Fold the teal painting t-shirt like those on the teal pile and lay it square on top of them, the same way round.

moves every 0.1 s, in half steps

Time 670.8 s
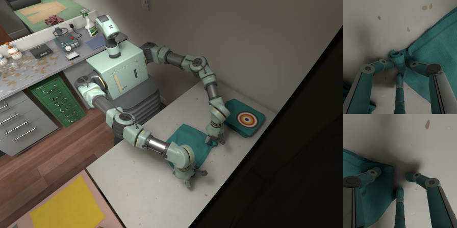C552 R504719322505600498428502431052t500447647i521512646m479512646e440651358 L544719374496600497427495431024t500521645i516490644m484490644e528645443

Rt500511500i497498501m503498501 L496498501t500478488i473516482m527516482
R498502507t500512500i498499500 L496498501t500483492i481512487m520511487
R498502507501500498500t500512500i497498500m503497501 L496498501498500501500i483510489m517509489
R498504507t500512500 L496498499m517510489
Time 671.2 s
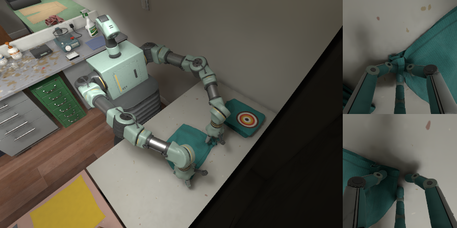C552 R505719322505600497428502431038t500461647i518510647m482511647e440651358 L544719374495600496428494431003t500512642i507496640m493496640e528646443

Rt500512500i496498500m503497500 L496498501499500502500t500483491i480512486m519511486
Rt500512500 L496498499499500502500i481511487m519511487
R497504505t500512500i497498500m503497500 Lt500481489i479512484m521512484
R497504505t500513500 L496498499499500502500t500480488i478513483m522513483
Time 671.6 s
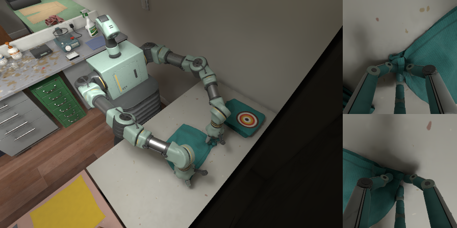C552 R505719323506600498428503431023t500475647i515509647m485509646e440652358 L544719373494600495428492431003t500512643i507495641m493496641e528646443

R498504507t500510496i486492493m512492494 L494498502497500503500t500479487i476514481m524514481
Rt500520489i472484481m527484482 L494500502t500478486i475516479m525514479
R495504505501500498500t500527481i463479467m536479468 L494500502497500503500t500477485i475516478m525515478
Rt500522485i469483472m531484473 L496498501497500503500
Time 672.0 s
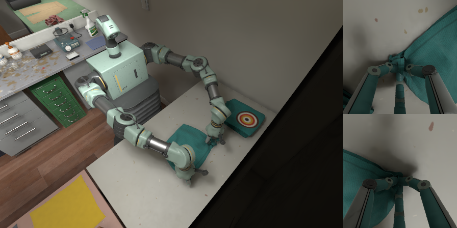C552 R506720323506600498428503431000t500487643i504503642m495501642e440652358 L543720373493600493428490432002t500512643i506495641m494496641e529646444

Rt500522486i471483473m528485475 L496498501497500503500
Ri472483474 L496500501495500503500
R495500505502500499500 L496500501495500505500
hold
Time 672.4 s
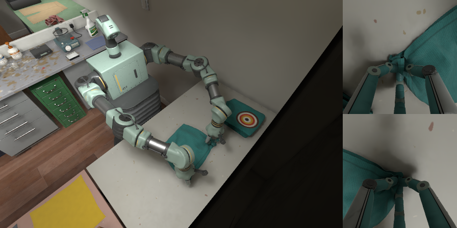C552 R506720323507600499428505431000t500487643i504503643m495501642e439652358 L543720373490599491428487432002t500512643i506495641m494496641e530647445

R498500507 L494498500
hold
hold
hold
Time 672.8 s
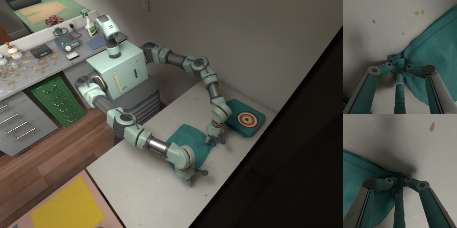C552 R506720323507600500428505431000t500487643i504503643m495501642e440652358 L542720372489599490428486432002t500512643i506495641m494497641e530647445

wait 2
R493498506
R491490506 L497490503
R490482509 L495480505
R488470509 L494470508
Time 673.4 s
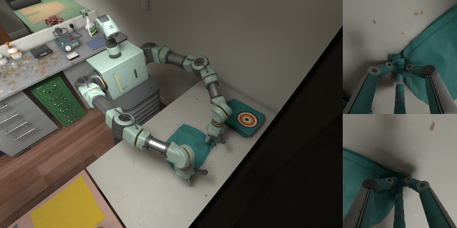C552 R505719324507600500428505431000t500487643i504503643m495501642e439651357 L542718373489599490428486432002t500512643i506495641m494497641e530646446

R487460512i471483473 L494462508i475516478
R487456512 L494458508
R487458514 L494456508
R488462511m529486474 L494462508
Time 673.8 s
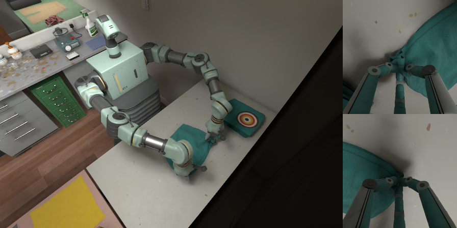C552 R504712325507600500428505431000t500487643i504502643m495501642e435646355 L541712374489599490428486432002t500512643i506495641m494497641e530642447

R488468511 L493468506
R491478506 L495478503
L495488503
hold
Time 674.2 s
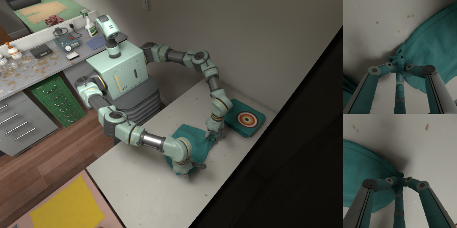C552 R503709326507600500428505431000t500487643i504502643m495501642e433643354 L541709374489599490428486432002t500512643i506495641m494497641e530640448

hold
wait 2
R495496505
R493496506
hold
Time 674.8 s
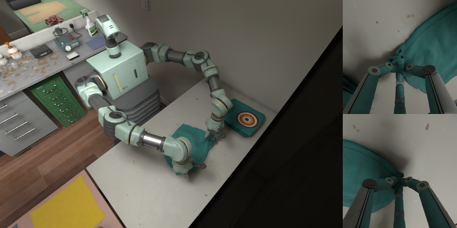C552 R503709326507600500428505431000t500487643i504502643m495501642e433642354 L541709374489599490428486432002t500512643i506495641m494497641e530640448

hold
hold
hold
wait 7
R492486508497500497500 L494488508498500499500
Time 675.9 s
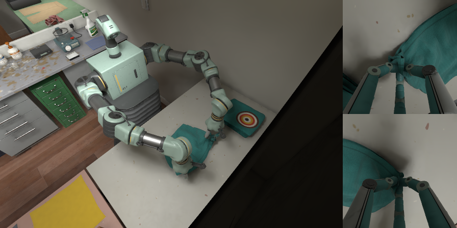C552 R503709326507600500428505431000t500487643i504502643m495501642e433642353 L541709374489599490428486432002t500512643i506495641m494497641e530640448

R487474514497500495500 L490478511495500495500
R480458518496500493500 L486466516492500494500
R477454523496500493500 L482460519492500494500
R477448523496500491500 L481456524492500494500
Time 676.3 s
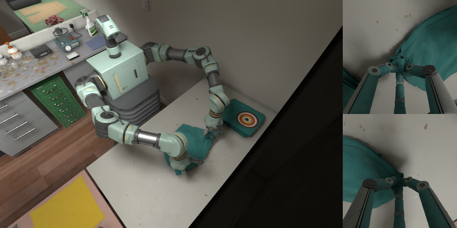C552 R501703328511599498428506431000t500487643i504502643m495501642e426637350 L539704376492599487428485433002t500512643i506495641m494497641e533636453

R476446525494500491500 L479454524492500492500
R474442526493500489500 L478452526489500490500
R471440530493500489500 L476450527489500490500
R465438532493500489500 L473446532489500490500
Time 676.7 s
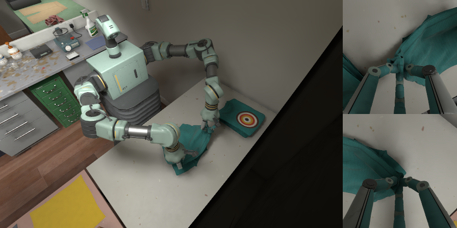C552 R497694332517598494428508431000t500487643i504502643m495501642e417629347 L536697380497598481427485433001t500512643i505495641m495497641e535629461

R462438537493500489500 L469446533489500490500m525515478
R459438540493498487500 L467446538489500490500
R455440543493498487500 L467448540487500489500i476516478
R453444548492498486500 L464448543487500489500
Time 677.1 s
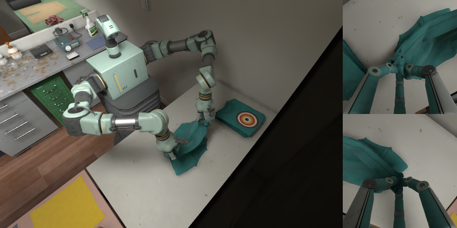C552 R491684338524597489430510430000t500487643i504502643m495501642e406622345 L531688385503597475426485434001t500512643i505495641m495497641e537623470

R447448551492500486500 L460452546485500490500t500476485
R444454556492500484500 L457456549485500490500
R441458557490498484500 L454460552484500488500
R439468559490498484500 L452464552486502487500
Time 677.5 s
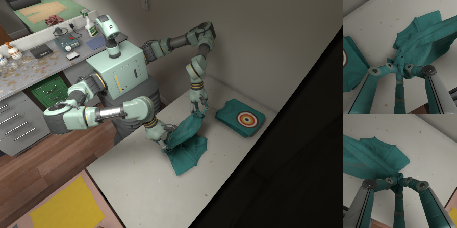C552 R482676347533593484431512429000t500487643i504502643m495501642e393617343 L525680393510594466425484436001t500512644i505495641m495496641e538618480

R437474560490498486500 L452470552486502487500t500476484
R440482561492498486500 L452478554487502489500m526515477e497478544
R441488559493498487500 L454484552487500491500
R445496558493498489500 L456490551489500490500
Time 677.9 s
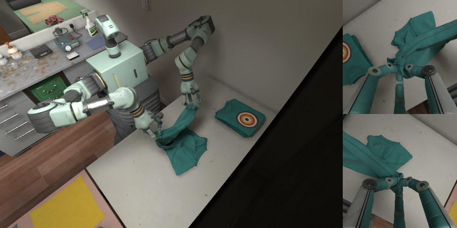C552 R472673357541589479433514427000t500487643i504502643m495501642e382615343 L517676401516589458423485438001t500512644i505495641m495496641e537614489

R446500554494498491500 L457494549492500492500
R451504550494498493500 L458498546492500494500
R454506547494500493500 L462500543495500495500
R458508544497500495500 L465502538495500495500
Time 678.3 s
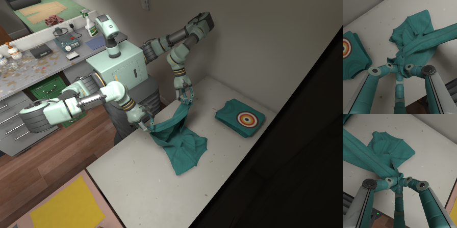C552 R463673365546586476434515426000t500487643i504502643m495501642e377614343 L510676409520586454423485438001t500512644i505495641m495496641e537612493

R461510541497500495500e488494503 L468504535495500495500
R465508538497500495500 L469504533495500495500
R469508533 L474504527495500495500
R479504522498500499500 L482502519
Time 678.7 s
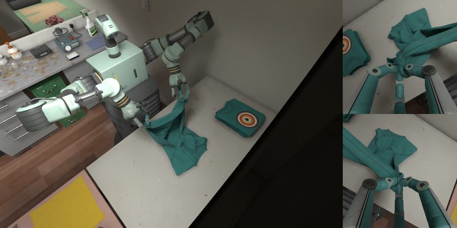C552 R457675372548584474435515426000t500487643i504502643m495501642e375613344 L505677414523584451422485439001t500512644i505495641m495496641e536611495

hold
hold
hold
hold
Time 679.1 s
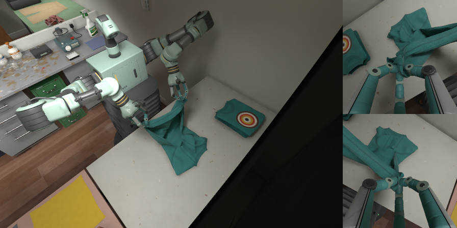C552 R456675373548584474435515426000t500487643i504502643m495501642e375613344 L504677415523584450422485439001t500512644i505495641m495496641e536611494

hold
R501498502
L498496501
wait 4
R500496500 L500498500
R502496499 L502498499 B499500500
R503498497 L503498497 B497500500
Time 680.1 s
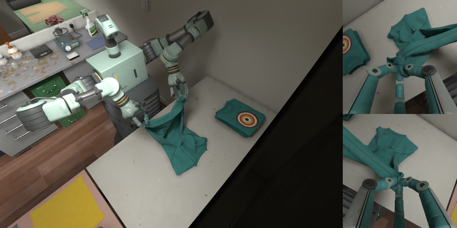C552 R457675373548584474435515426000t500487643i504502643m495501642e375613344 L504677415523584450422485439001t500512644i505495641m495496641e536611494

R505498497 L503498497 B496500500
R505498495 L505496495 B495500500
R506496492 L506496492 B494500500
R510498489 L510498489 B493500500
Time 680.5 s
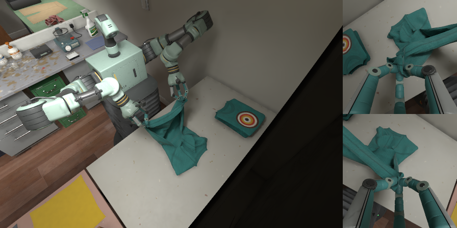C552 R456676373548584474435515426000t500487643i504502643m495501642e374613345 L504677415523584450422485439001t500512644i505495641m495496641e535611496

R510498489499500498500 L510498489 B493500500
R512498489 L511498487 B492500500
R513498486 L515498486 B490500500
R516496483 L514498484 B489500500
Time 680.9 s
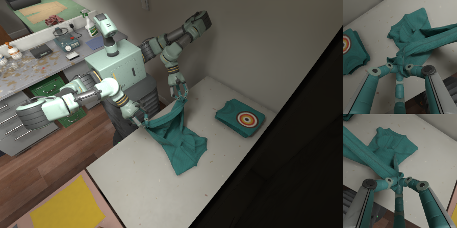C552 R456676373549583474435515426000t500487643i504502643m495501642e372614347 L504677415523584451422485439001t500512644i505495641m495496641e533612497

R516496483 L516496483 B489500500
R518496481 L518496481 B488501500
R519498478 L521498478 B487501500
R521498478 L521498478 B486500499
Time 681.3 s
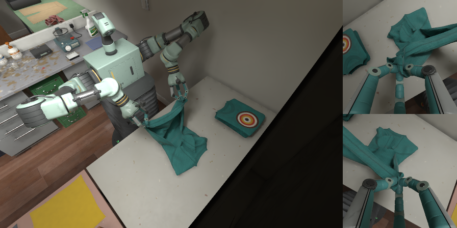C552 R456676373549583474435515426000t500487643i504502643m495501642e370615350 L504677415523584451422485439001t500512644i505495641m495496641e531613500

R521496478 L521496478e499502490 B486500499
R522498474 L521496476 B485500500
R522498474 L524496473 B484500500
R526498473 L526498473 B483500500
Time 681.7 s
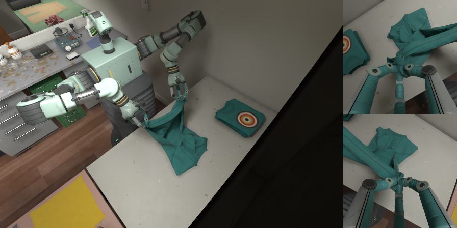C552 R456675373549583474435515426000t500487643i504502643m495501642e367616354 L504677415523584450422485439001t500512644i505495641m495496641e526613503

R526498473 L526498473 B483500500
R525496471 L526498473 B483500500
R527496470 L527496470 B482500500
R527498470 L527498468 B482501500
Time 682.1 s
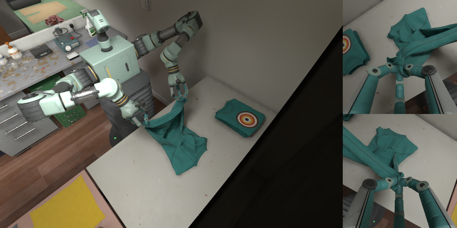C552 R456675373549583474435515426000t500487643i504502643m495501642e364618359 L504677415523584451422485439001t500512644i505495641m495496641e522615505

R527498470 L527496470 B482500500
R528498472 L528498472 B482500499
R529498468 L529498470 B481500499
R527498468e521502501 L527498468 B481501500
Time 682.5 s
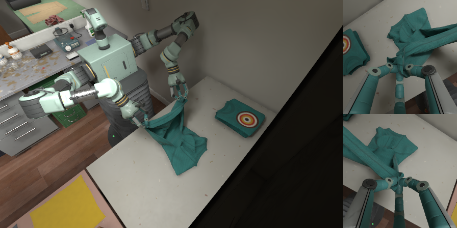C552 R456676372549583474435515426000t500487643i504502643m495501642e362619364 L504677414523584451422485439001t500512644i505495641m495496641e517616508

R529496470 L529496470 B481500500
R529496470 L529496470 B481500500
R529496470 L529496470 B481500500
R527498468 L527496468 B481500500
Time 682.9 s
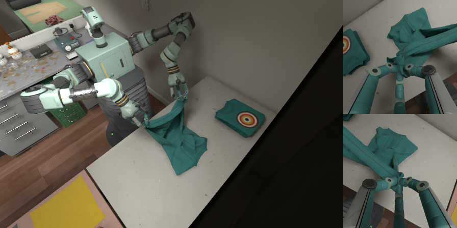C552 R456676373549583474435515426000t500487643i504502643m495501642e360619369 L504677415523584451422485439001t500512644i505495641m495496641e512617510

R527496470 L527496468 B482500500
R527498470 L527498470 B482500500
R527498470 L527498470 B482501500
R527498470 L528498472 B482501500
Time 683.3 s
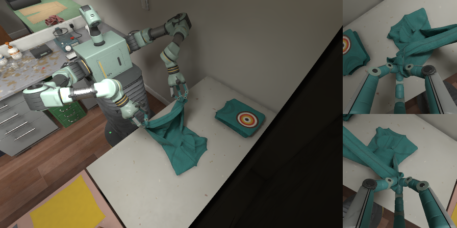C552 R456676372549583474435515426000t500487643i504502643m495501642e359621375 L504677414523584451422485439001t500512644i505495641m495496641e507619512

R526496473 L526496473 B483500499
R524496475 L524496473 B484500500
R524498473 L523496471 B484500500
R522498474 L522498474499500498500 B485500500
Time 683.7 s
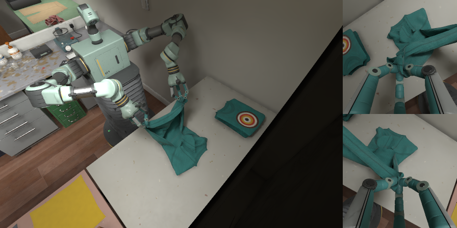C552 R456676372549583474434515426000t500487643i504502643m495501642e358622380 L504677414523584450422485439001t500512644i505495641m495496641e502620513

R522496475 L523498477 B486500499
R521496478 L521496478 B486500500
R521498478 L519496478 B487500500
R518498481 L518496481 B487500500
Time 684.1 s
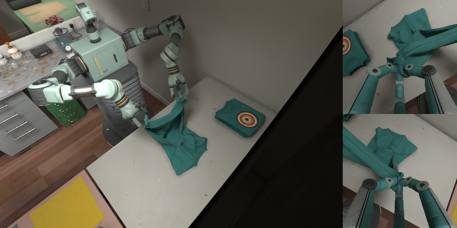C552 R457676372549583474434515426000t500487643i504502643m495501642e357623384 L504677414523584450422486439001t500512644i505495641m495496641e498621513

R516496481 L516496483 B489500500
R516498483 L516500483 B489500500
R514496484 L514498484 B490500500
R512498484 L512498484 B491501499
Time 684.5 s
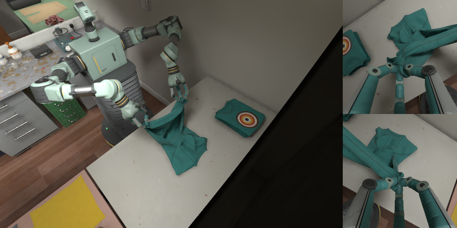C552 R457676372549583474434515426000t500487643i504502643m495501642e357624388 L504677414523584450422486439001t500512644i505495641m495496641e494623514

R510496489 L512496489 B492501500
R510496491 L510496491 B493500500
R509498494 L510498491 B494500500
R506496492 L504496493 B496500500
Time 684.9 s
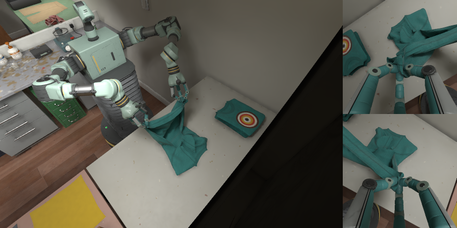C552 R457675372549583474434515426000t500487643i504502643m495501642e357625390 L504677414523584450422486439001t500512644i505495641m495496641e492623514

R504498493 L504498493 B497500500
B497500500
L502498499
R499496502
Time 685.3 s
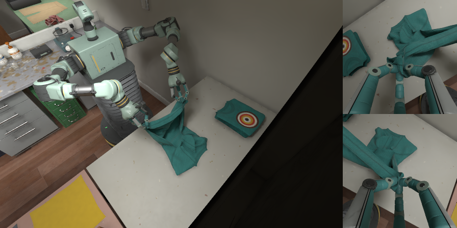C552 R457676371549583474434515426000t500487643i504502643m495501642e357625391 L504677413523584450422486439001t500512644i505495641m495496641e491624514

hold
hold
hold
hold
